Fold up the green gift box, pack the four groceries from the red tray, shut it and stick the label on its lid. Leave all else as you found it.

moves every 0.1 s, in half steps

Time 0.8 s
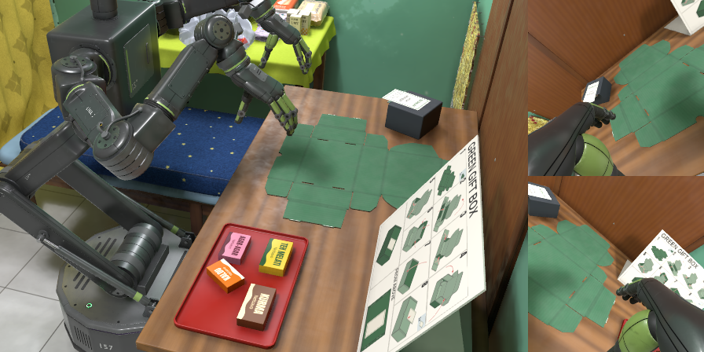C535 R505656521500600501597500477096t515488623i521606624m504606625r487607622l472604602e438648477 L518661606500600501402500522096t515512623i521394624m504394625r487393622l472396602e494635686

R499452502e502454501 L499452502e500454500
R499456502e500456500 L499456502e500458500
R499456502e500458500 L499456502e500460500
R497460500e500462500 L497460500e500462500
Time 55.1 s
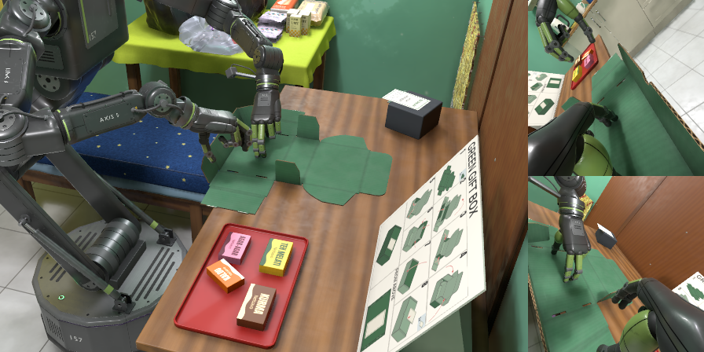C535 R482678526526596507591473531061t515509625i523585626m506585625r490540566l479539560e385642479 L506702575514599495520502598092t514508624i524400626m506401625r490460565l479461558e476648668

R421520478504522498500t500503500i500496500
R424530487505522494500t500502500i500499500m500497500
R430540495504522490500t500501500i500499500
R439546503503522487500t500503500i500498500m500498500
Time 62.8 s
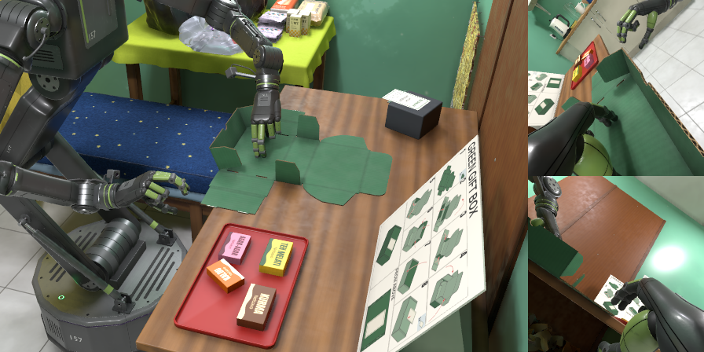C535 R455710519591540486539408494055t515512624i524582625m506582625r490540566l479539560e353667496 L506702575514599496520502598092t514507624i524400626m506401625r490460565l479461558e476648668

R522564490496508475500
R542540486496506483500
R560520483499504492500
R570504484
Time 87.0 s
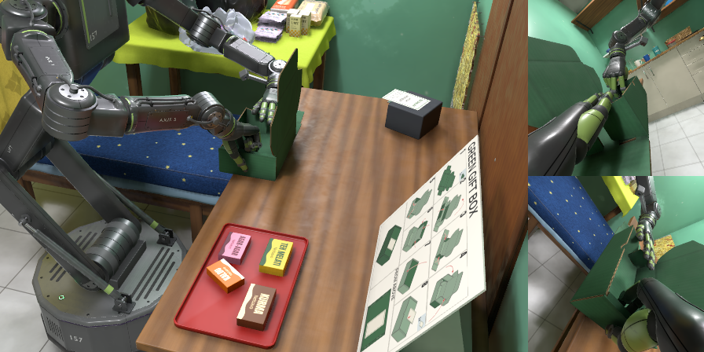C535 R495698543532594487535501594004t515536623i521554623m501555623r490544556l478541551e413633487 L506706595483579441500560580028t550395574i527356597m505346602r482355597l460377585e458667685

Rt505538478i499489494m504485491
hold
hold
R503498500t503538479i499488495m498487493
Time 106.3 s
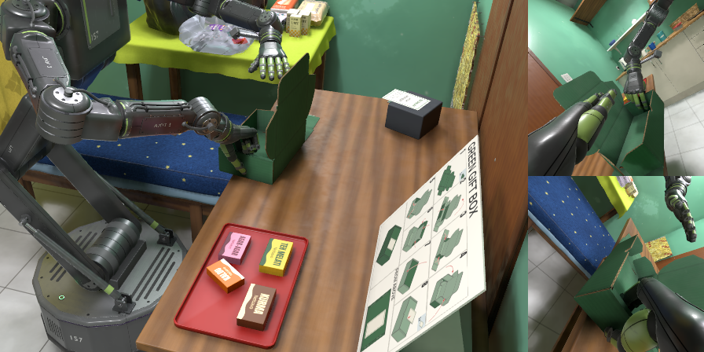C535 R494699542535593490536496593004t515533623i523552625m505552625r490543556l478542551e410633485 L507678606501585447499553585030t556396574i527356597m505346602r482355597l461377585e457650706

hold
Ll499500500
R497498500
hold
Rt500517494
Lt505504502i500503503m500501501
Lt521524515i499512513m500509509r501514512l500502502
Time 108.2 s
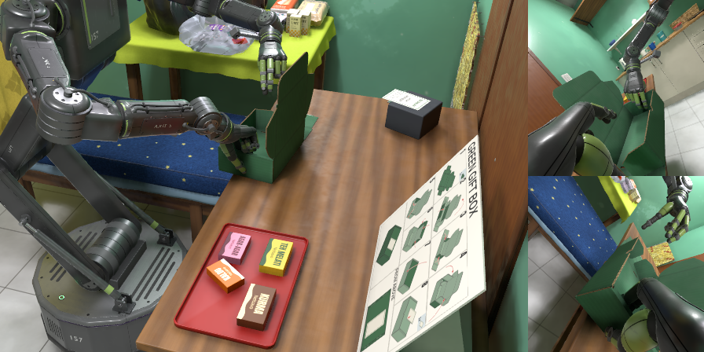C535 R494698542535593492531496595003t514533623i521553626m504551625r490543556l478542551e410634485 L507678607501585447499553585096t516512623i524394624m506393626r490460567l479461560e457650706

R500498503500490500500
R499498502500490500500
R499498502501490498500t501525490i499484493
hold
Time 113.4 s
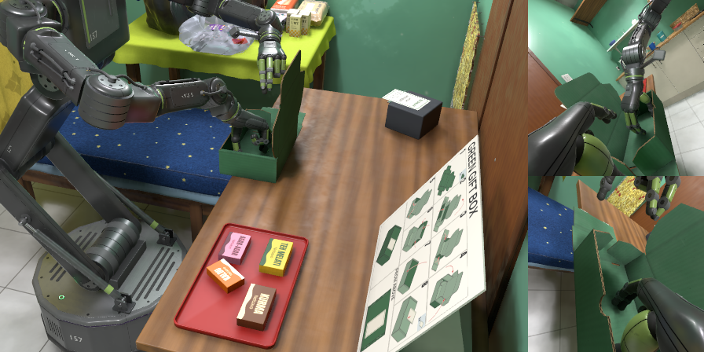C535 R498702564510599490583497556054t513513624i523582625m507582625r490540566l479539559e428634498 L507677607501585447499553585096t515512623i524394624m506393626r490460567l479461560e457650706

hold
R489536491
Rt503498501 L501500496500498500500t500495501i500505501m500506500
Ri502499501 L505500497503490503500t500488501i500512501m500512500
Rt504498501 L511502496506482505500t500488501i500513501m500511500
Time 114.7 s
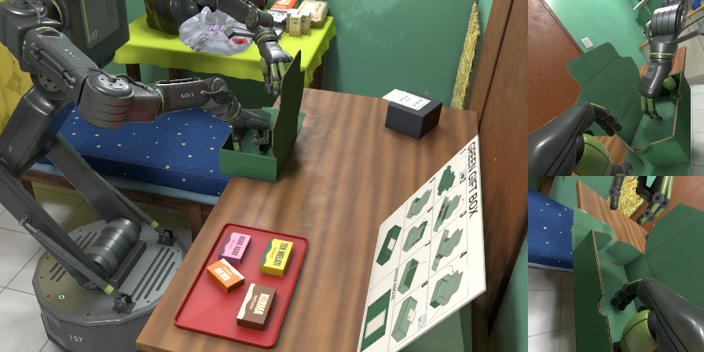C535 R498702564510599490583497556054t515513625i524582626m507582625r490540566l479539559e428633498 L513679606509591460462541583045t515483624i524423626m506423626r490460566l478461559e459642708

Ri502500500 L512500495505478507500i500503499m500503499
Rt504496500 L512502495508480507500t501488498i500506499m500506498r500499498l501500498
L514502493508480507500t500498500i500502500m500502500r500499500l501500500
L514504493508478507500t501493499i500504500m500504500r500500499l500500499
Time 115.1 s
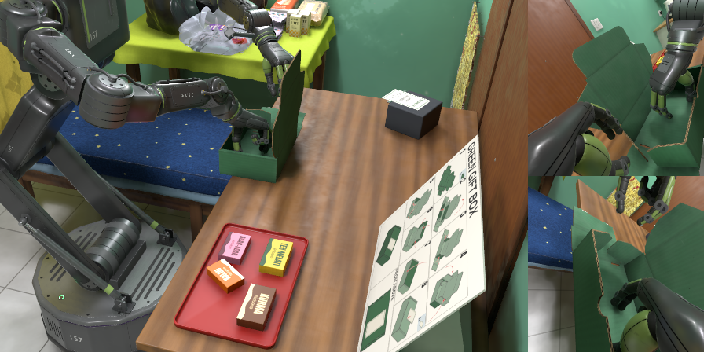C535 R498702564510599490583497556054t515512624i524582625m507582625r490540566l479539559e428633498 L516680606511593466447535578034t515477624i524428625m506428625r490459565l479460559e461641707

Rt504496500 L511502494508478507500t500505501i500497501m500498501r500500501l500500501
L511502494508480507500i500497500
L512502495506478505500
L515504495506478505500
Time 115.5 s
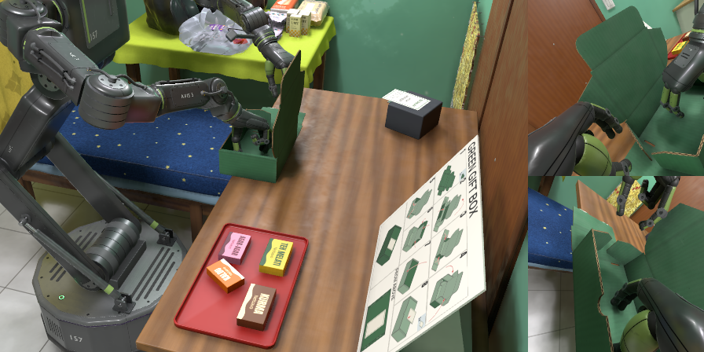C535 R498702564510599490583497556054t515512624i524581625m507582625r490540566l479539559e427633498 L519681605512595472434529569039t515480624i524426625m506426625r490460566l479460559e463643704

L512510495506482505500m500499500
L508520494506484505500
Rt504496501i501501500 L504538495503490503500
L500552494502496501500
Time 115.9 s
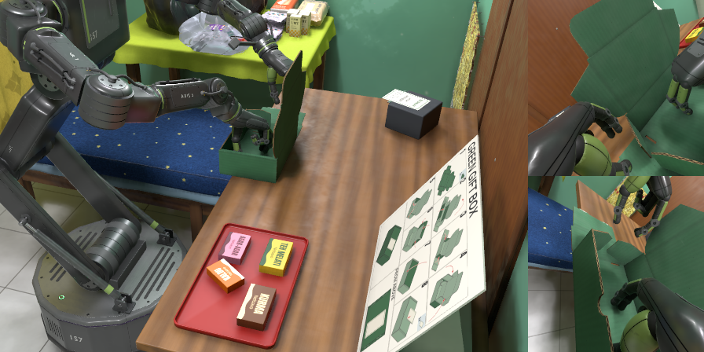C535 R498702563510599490583497556054t515512624i524582625m507582625r490540566l479539559e427633498 L520685604512596476427525563040t515481625i524426625m506426625r490460566l479460559e464646700

L495562496502498501500
L492560493501498498500e492524491
Rt505495501 L483538483503494497500
L474512475504490498500
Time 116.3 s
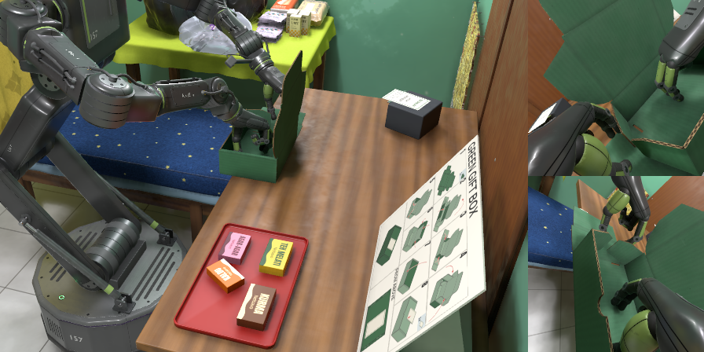C535 R498702564510599490583498556054t515512624i524582625m507582625r490540566l479539559e428633498 L518697602513597478424524561040t515481625i524426625m506426625r490460566l479460559e462652698

L471500469504490498500
L475496465504488495500
L480498462505488497500
L487498460505490497500
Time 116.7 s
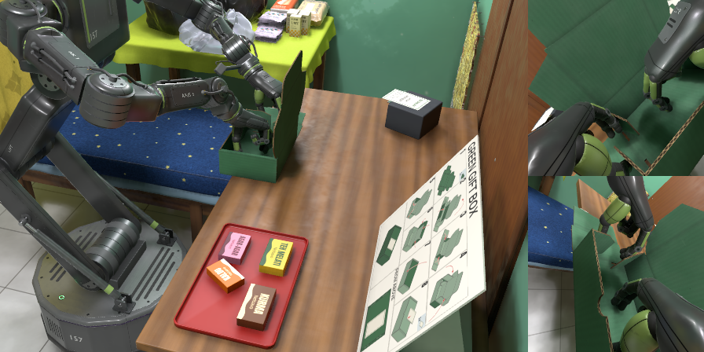C535 R498702564510599490583498556054t515512624i524582625m507582625r490540566l479539559e428633498 L513697595517597483420524554040t515481625i524426625m506426625r490460566l479460559e462658692

L493500459505492497500
L496496462
Rt505494501i501500501 L499466483503504497500
L498438509500512494500e514464523
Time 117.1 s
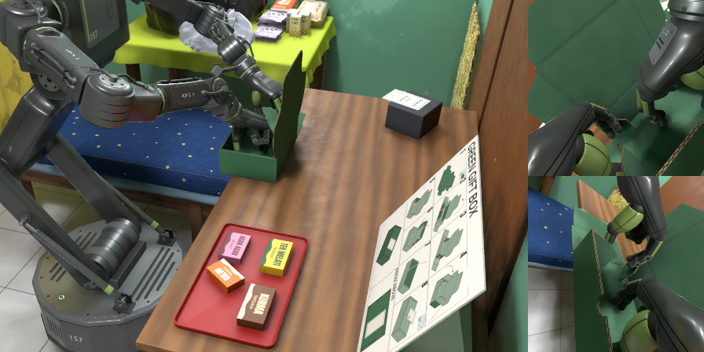C535 R498702564510599490583498556054t515512625i524582625m507582625r490540566l479539559e428633498 L512694590519597485419524554040t515481625i524426625m506426625r490460566l479460559e464660685

L497434524497522495500
Rt505494500 L493446529497530495500
L494458532495532493500
Rt505494500 L494466532492534493500t500506500i500494500m500494500
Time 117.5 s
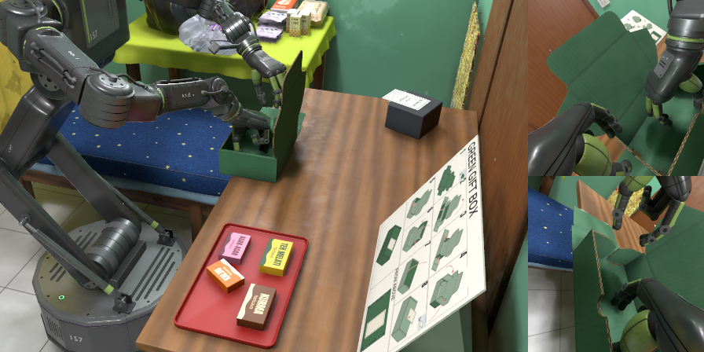C535 R498702564510599490583497556054t515512625i524581626m507582625r490540566l479539559e428633498 L511682596521596479433530568040t515481625i524426625m506426625r490460566l479460559e464650696

L495476533492534493500t500507500i500493500m500493500
Ri501501500 L494486534491534495500m500494500
Rt505494500 L494492534490532496500i500497500m500497500
L495494536491532495500
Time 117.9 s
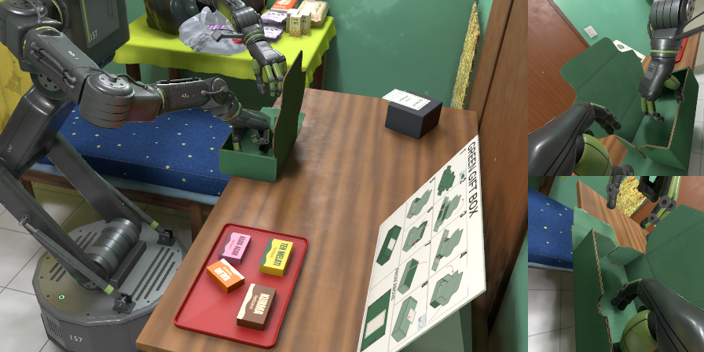C535 R498702564510599490583497556054t515512624i524581625m507582625r490540566l479539559e428633498 L509678604517593466457538582054t515488625i524419625m506418625r490460566l479460559e461640708

L497494534491530495500e482472532
L499494531491528495500e480496523
Ri501502501 L497496519493520496500e487504512
Le495504503
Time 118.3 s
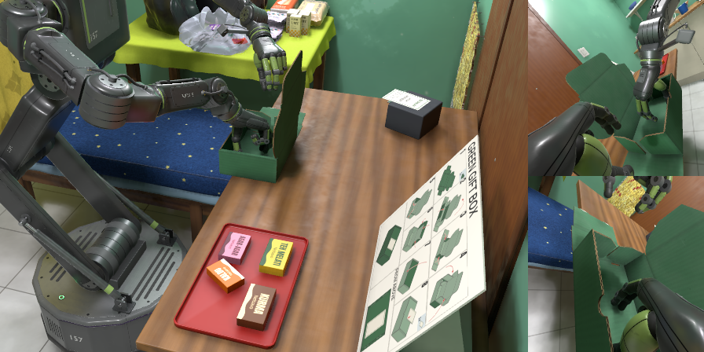C535 R498702564510599490583497556055t515512624i524581625m507582625r490540566l479539559e428633498 L508677609514590458473544585054t515488625i524418625m506418625r490460566l479460559e457637713

hold
L500500497
hold
hold
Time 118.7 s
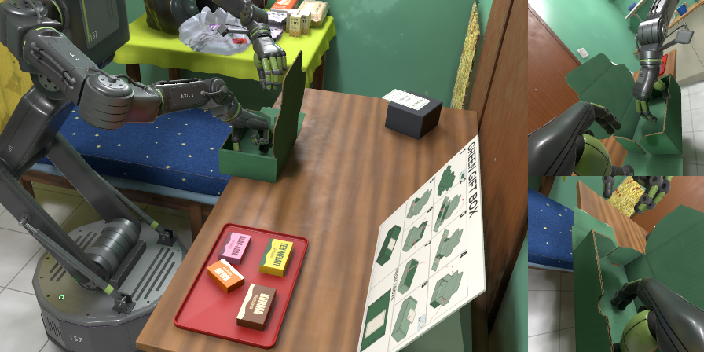C535 R498702564510599490583497556055t515512624i524581626m507582625r490540566l479539559e427633498 L508677609513590458473544586054t515488625i524418625m506418625r490460566l479460559e457638713

Rt506494501 L485500508504490501500
L466502521507478504500
L455502527508472507500
L451502529509470508500e460504531
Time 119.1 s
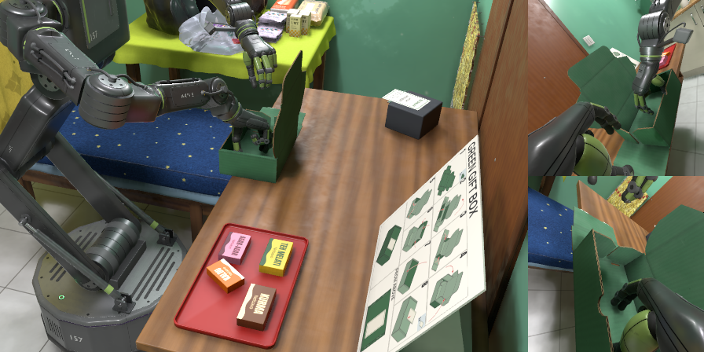C535 R498702564510599490583497556054t515512624i524581626m507582625r490540566l479539559e428633498 L501678615517592465458539582054t515488625i524418625m506418625r490460566l479460559e452633718

L452504530509468505500
L457508531509466502500
Rt506493501i501502500 L463512526503466497500
L473522516496468489500
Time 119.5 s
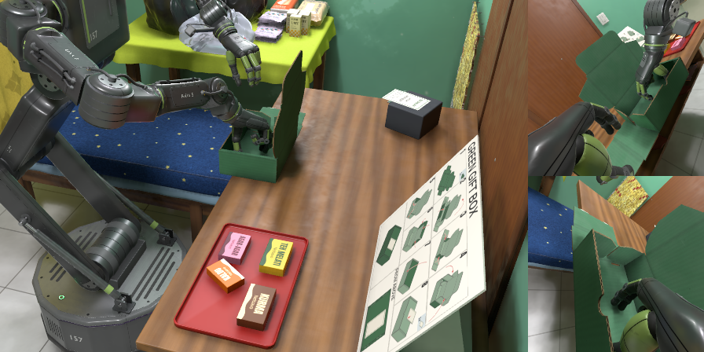C535 R498702564510599490583497556054t515513625i524582626m507582625r490540566l479539559e428633498 L493680622526593474438537569054t515488625i524418625m506418625r490460566l479460559e444636724

L479528508492472482500
Ri501502500 L485532505487474478500
L486532504486476477500
Rt506492500 L485534502487474475500
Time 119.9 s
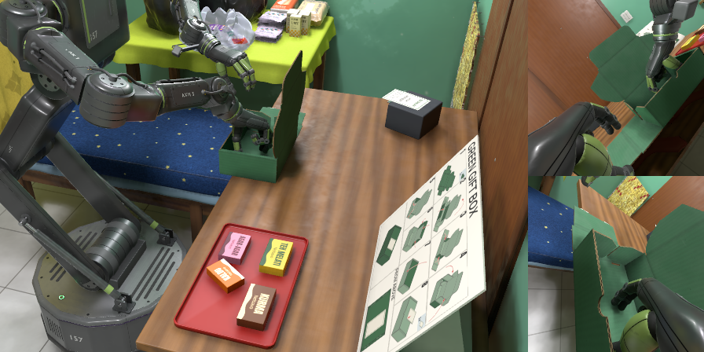C535 R498702564509599489583498556054t515513625i523582625m507582625r490540566l479539559e428633498 L490687624546584472433553552054t515488625i524418625m506418625r490460566l479460559e436646725

L485534502487474475500e455568485
L486534504487474475500e452566479
L487534502488474474500e447568475
L487536502488474474500
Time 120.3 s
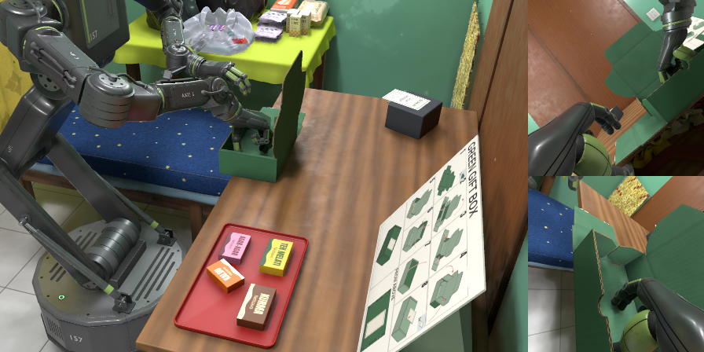C535 R498702564510599490583498556054t515512624i523582625m507582625r490540566l479539559e428633498 L487694625566571475436570532054t515488625i524418625m506418625r490460566l479460559e425661720

Rt507492500 L487536502487474475500
Ri502502501 L487536502487474475500
Rt507491500 L490540502488476474500
L497552500490480472500
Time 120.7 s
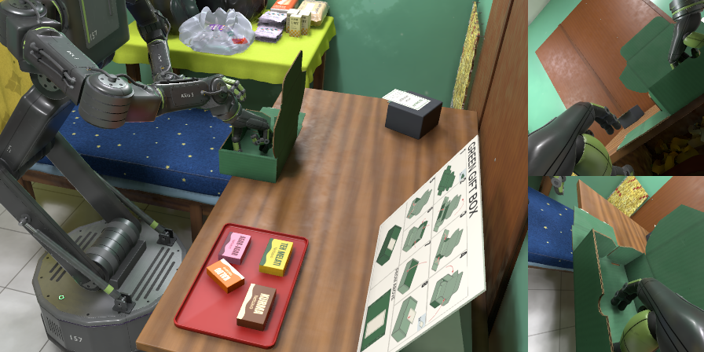C535 R498702564510599490583497556054t515512624i524582625m507582625r490540566l479539559e428633498 L485701627580557481445582515054t515488625i524418625m506418625r490460566l479460559e413674711

L503566497492482469500
L508576497495484466500e497552428
L517574493495488469500
L532560488496492475500
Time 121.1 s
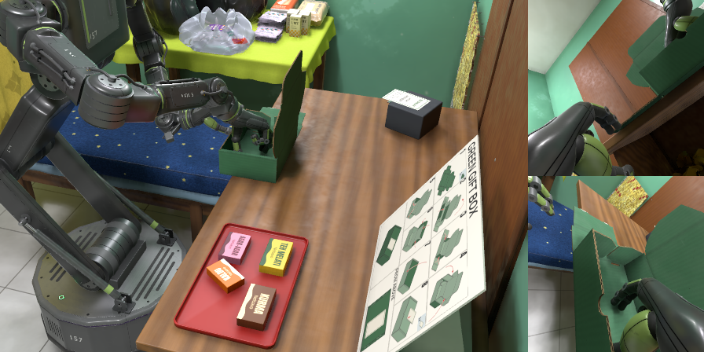C535 R498702563510599490583497556054t515512624i524582626m507582625r490540566l479539559e428633498 L488716626594532489468595503054t515488625i524418625m506418625r490460566l479460559e412685696

Ri501502500 L547540483499494483500
L562518480501498493500
L560504483501500498500
L533498492500500500500
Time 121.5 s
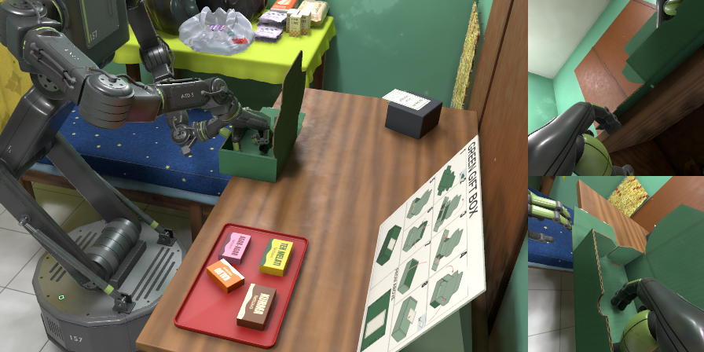C535 R498702563510599490583497556055t515512624i524582625m507582625r490540566l479539559e428633498 L499719622596526490475597502054t515488625i524418625m506418625r490460566l479460559e418689685

L510500495
L501500498
hold
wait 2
L501502498
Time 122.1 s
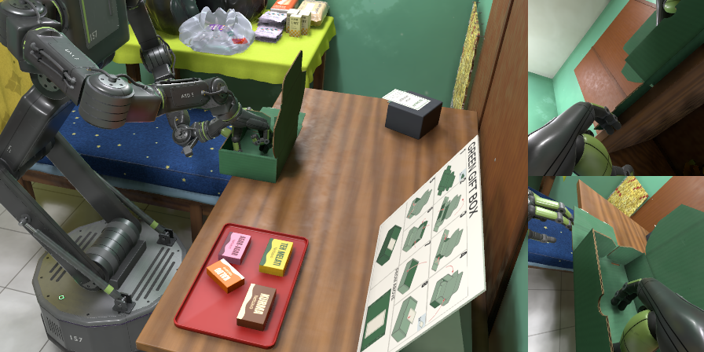C535 R498702563510599490583497556054t515512624i524582625m507582625r490540566l479539559e428633498 L500719622596526490474597502054t515488625i524418625m506418625r490460566l479460559e419689685

L503502497
hold
hold
hold
L503480500
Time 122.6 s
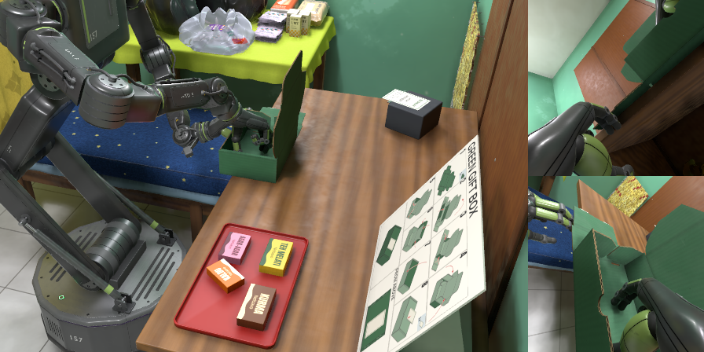C535 R498702563510599490583497556054t515512624i524582625m507582625r490540566l479539559e428633498 L500720622596526490474597502054t515488625i524418625m506418625r490460566l479460559e419689684

L503458500502500501500
L501450498502500504500
L500448497501500508500
Ri500501501 L497446497503502518500
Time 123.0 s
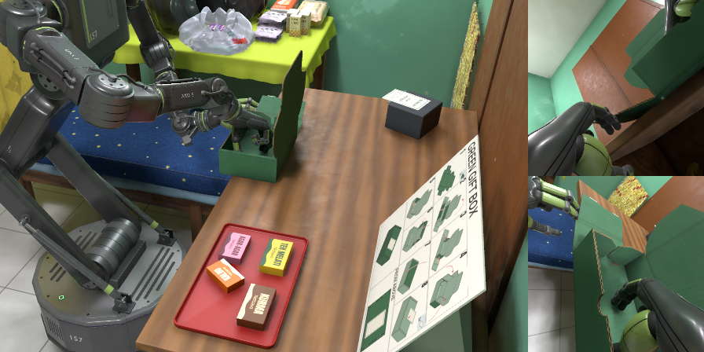C535 R498702564510599490583497556055t515512624i524582625m507582625r490540566l479539559e428633498 L500710622595530491471596503054t515488625i523420625m506418625r490460566l479460559e418687690

L495442496503504527500
L495442493504506532500i500497500
Ri501502501 L495442490504508535500
L498444487507510535500
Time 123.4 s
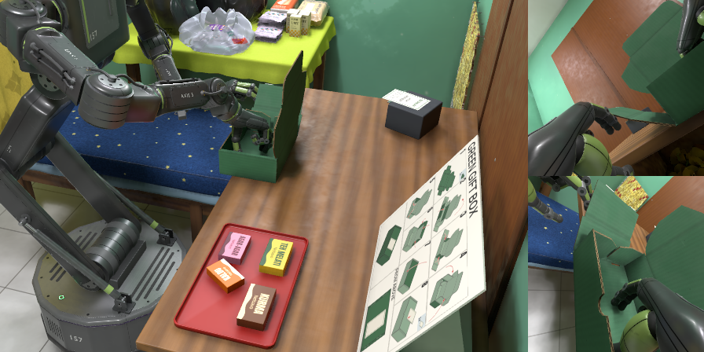C535 R498702564511599490582497557054t515512624i523581626m507582625r490540566l479539559e428633498 L498699621585552488449586507054t515488625i523420625m506418625r490460566l479460559e416683699

Rt507492500 L500446484507514535500i501496500e526478525
L503450481506516532500e543476521
Ri501502500 L504454480508516531500t500499500i501499500e553474515
Rt507492501 L506460478509518532500t500493500i500504500m500503500
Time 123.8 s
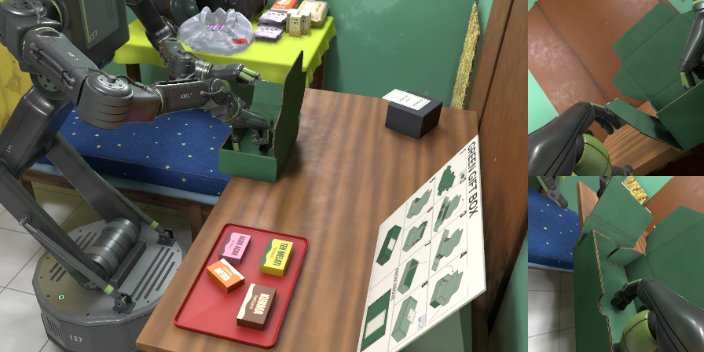C535 R498702564511599490582496557054t515512624i524582626m507582625r490540566l479539559e427633498 L498689618568572483431570518055t515488625i524417625m506418625r490460566l479460559e424678704

L506468478511522530500t500486499i499508500m500506499r500500497l500500498
L507474477511524530500t501480497i499511499m500510498
L507476477512526529500t500501500i501500500m500500501r500500501l500501501
Rt507492500 L510480477511528523500i501498500m500499501l500500501
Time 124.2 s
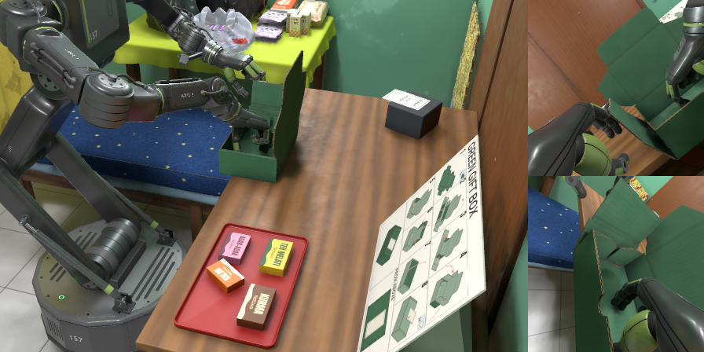C535 R498702564510599490582497556054t515512624i524582626m507582625r490540566l479539559e428633498 L498683613547586479422551536031t516472623i523427625m506426624r490460564l479461558e438669706

L513486479511530521500i501495501l500500502
L516492482510532516500
L517496483508536512500t500502500
L519498482508536512500i500499500
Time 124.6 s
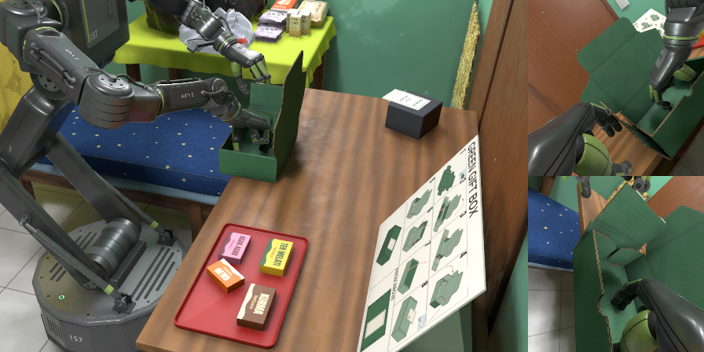C535 R498702564510599490582497557055t515512624i524581625m507582625r490540566l479539559e428633498 L500681609531592477429539559045t515483624i524423626m506423625r490460566l478461560e448659708

Ri501503500 L519496482508536512500
L519496482508536509500
Rt507493500 L517498483506536508500
L517500483503536505500
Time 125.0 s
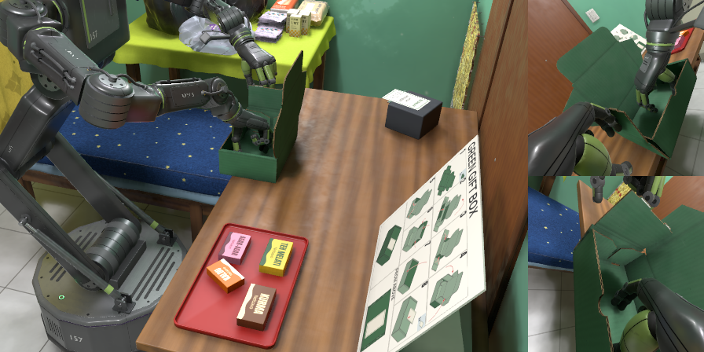C535 R498702564510599490582497556055t515512624i524582625m507582625r490540566l479539559e428633498 L504681606518596476446530578045t515483624i524423626m506423625r490460566l478461560e456650707

Rt507493501 L516500485500536503500
L516502485497536500500
Rt507494501 L518504486494538500500
L518504486494538500500i500499500
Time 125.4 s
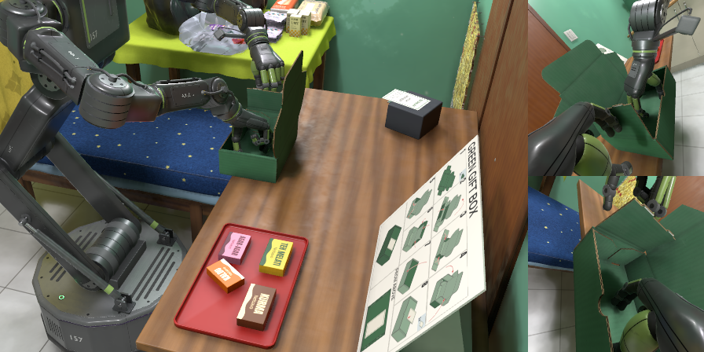C535 R498702564510599490583498556055t515512624i524582625m507582625r490540566l479539559e428633498 L507681603510595472466530589045t515483624i524424625m506423625r490460566l478461560e460646705

Ri501502501 L516504485496538499500
L515504483496538499500i500497500
L515504483497538500500i501496500
L516504482497538500500i501495500
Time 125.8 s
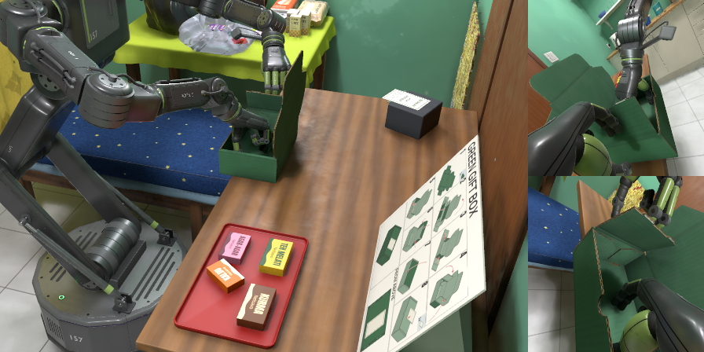C535 R498702564510599490582497556055t515512624i524582625m507582625r490540566l479539559e428633498 L510681600500594466496534594043t515483624i523427625m506423625r490460566l478461560e465649697

L514506481497538497500i501494500
L514506481497540497500i500493501
Rt506494501 L513506479497536500500i500492501
Ri502503501 L502514473499522502500
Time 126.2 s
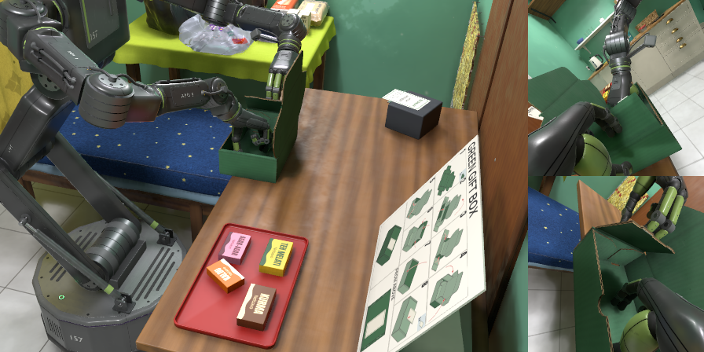C535 R498702564510599490582497556055t515512624i524581625m507582625r490540566l479539559e428633498 L513682597491593464523538590044t515483624i524425625m506424625r490460566l478461560e470651684

L492520464i500493501
L488528465i500493501
L488534474504500498500
Ri501504500 L492534482510500498500i500499500
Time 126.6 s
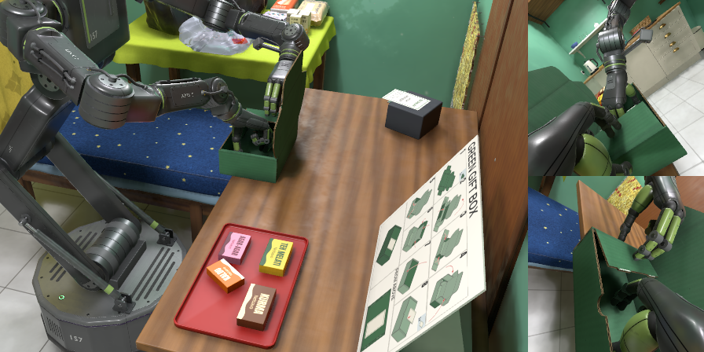C535 R498702563510599490583497556054t515512625i524581626m507582625r490540566l479539559e428633498 L512686591489593464526538589046t515483624i524419626m506425625r490460566l478461560e471653678

Rt505494500 L495530488517500496500i500504500m500498501
L497524492519500493500i500505500m500498501
L498522496521500494500
Rt505493500 L500518497521500494500
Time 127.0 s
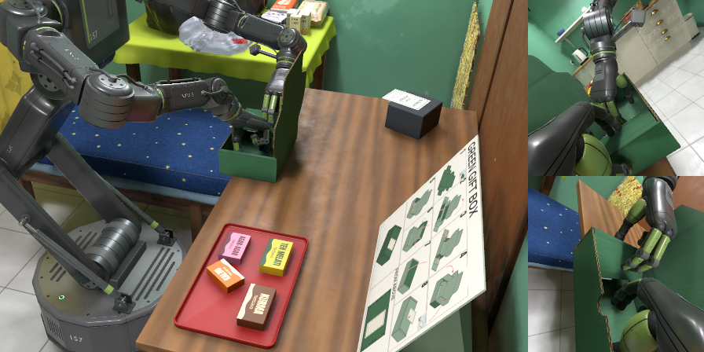C535 R498702563510599490583497556054t515512624i524582626m507582625r490540566l479539559e428633498 L511692589493596474527527592046t515483624i524422626m506422625r490460566l478461560e472652676

Ri501503500 L500514500518500495500
L500510500511500496500
Rt504493500 Lm500501500
Li500501499
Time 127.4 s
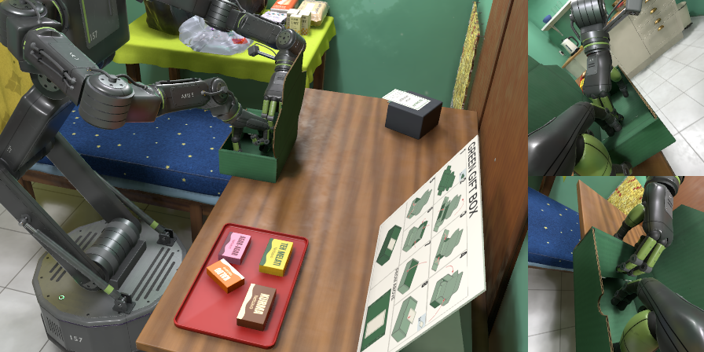C535 R498702563510599490583497556054t515512624i524582625m507582625r490540566l479539559e428633498 L511694589496599485528516595046t515483624i524423626m506422626r490460566l478461560e474650674

Lm500501500
L500502500501500498500t500499500
L497504500503496487500t500493499i500504500m500504499r500500499l500500499
L493506499504492474500t500492499r500500498l501500498e494494534
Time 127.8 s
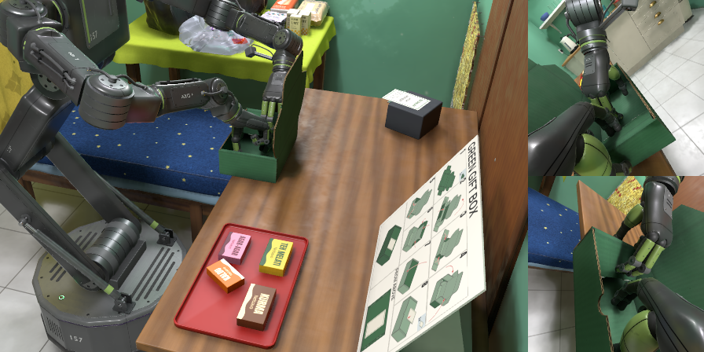C535 R498702563510599490583497556055t515512624i524582625m507582625r490540566l479539559e428633498 L511695589500599486527514595044t515482624i524424625m506422625r490460566l478461560e473650676

Rt504494501 L491508498504490469500m500504499r500500497
L490506496505490467500t500502500i500500501m500501500r500500501l500500501
L490508496505490467500t500503501
Ri501502501 L490510494505492470500m500504501
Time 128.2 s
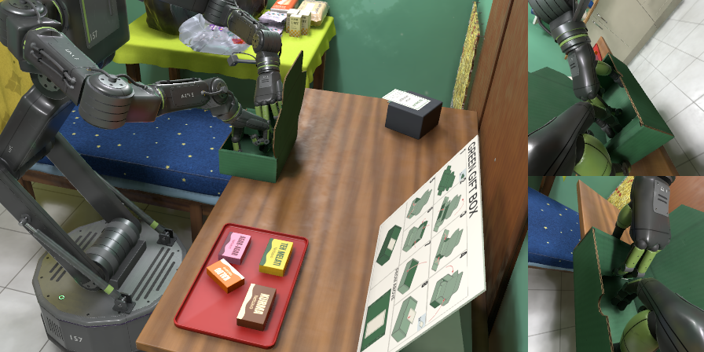C535 R498702563510599490583497556054t515512624i524582625m507582625r490540566l479539559e428633498 L510696589528596491521503598041t514481624i524424626m506426625r490460566l478461560e471649683

L494512495516496479500
Rt504494501 L498512499526500488500m500505500
L500512500531500492500t501491499i500505499m500502499l501500499
L502514501531500495500r500500498
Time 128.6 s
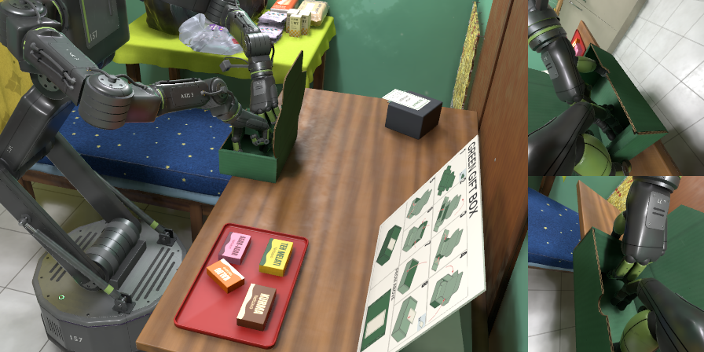C535 R498702563510599490583497556054t515513624i524582626m507582625r490540566l479539559e428633498 L510699590537592509520483597035t515479624i524427625m506430625r490460566l479461559e473648679

L502508501521500497500l500500498
L500504500510500498500t501493499i499504500m500503500r500500498l500500498
L500502500506500500500t501492498i499504499m500504499r500500498
L500502500503500500500t501491498i500505499m500504499l500500498
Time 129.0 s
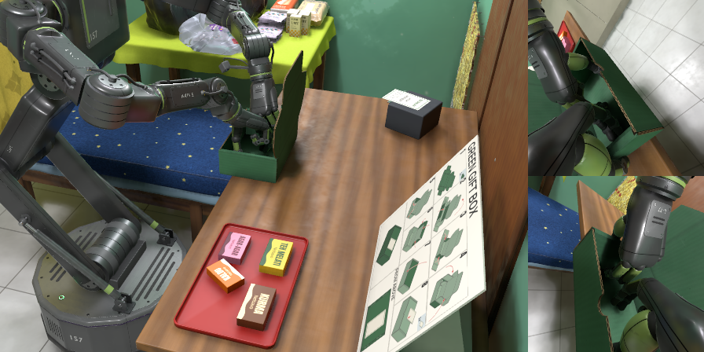C535 R498702564510599490583497556054t515512624i524582626m507582625r490540566l479539559e428633498 L510699590538591517519475595029t515475624i523430625m506432624r491460563l479461557e475646675

L502500501492500501500t501490498i500506499m500504499
L503496505480500504500t501490498m500504499r499499499
L503494508476500506500t501488498i499506499m500505499
L502494507476500506500t501488497i499507498m500506498r500499499
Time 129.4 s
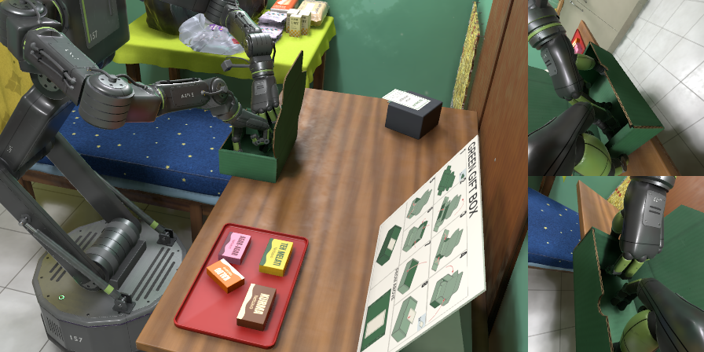C535 R498702564510599490583497556054t515512624i524582626m507582625r490540566l479539559e428633498 L510699591536593506520486597025t515472623i524432625m506433624r490459562l478461556e473648681

L502494507479500503500t501488497i499508498m500507498r500500499l501499499
Rt503493500 L502494507482500503500t501486497i499508499m499507498r500500499
L502494507483500504500t501486496m499507498
Ri501502500 L503494505486498504500t501485495i499509498m499509497r500500499
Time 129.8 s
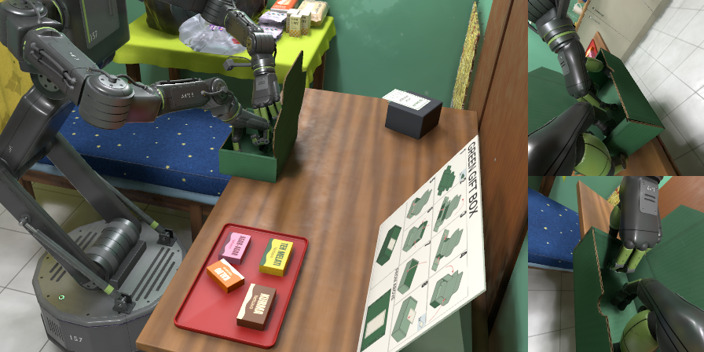C535 R498702564510599490583497556055t515512624i524582626m507582625r490540566l479539559e428633498 L510698592533594491520502598020t515469623i523434625m506435624r490458561l479460555e470650686

L503494503492498501500t502483495i499511497m500510497l500500499
Rt503494501i501503500 L503494503t502483495m500511496
Lt502482494i499512497m500512496r500500499
Lt502481493i499513496m499513495
